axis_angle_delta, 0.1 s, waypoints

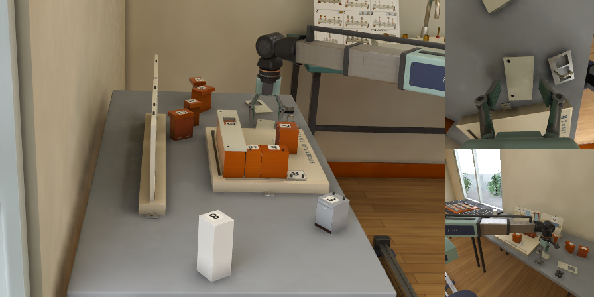R 598 -503 1, 0 0 -100, -98 19 0, 72. Camera 896 1551 717, -8 -93 -37, -100 6 5

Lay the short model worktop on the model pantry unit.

position: 0.0 0.0 -1.2; rotation: -0.60 -0.80 0.02 0.1
